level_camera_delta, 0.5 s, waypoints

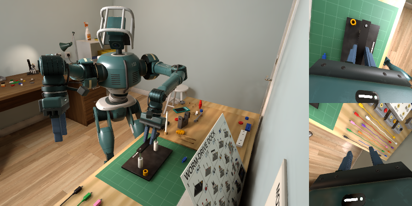R -282 343 487, 6 96 -26, 23 -27 -94, 50. L -14 521 707, -18 93 -31, -87 0 50, 23. Base. Camera 637, 1 42 91, 100 -3 0

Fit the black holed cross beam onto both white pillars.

R500500500 L500506501500500500477 B500500500
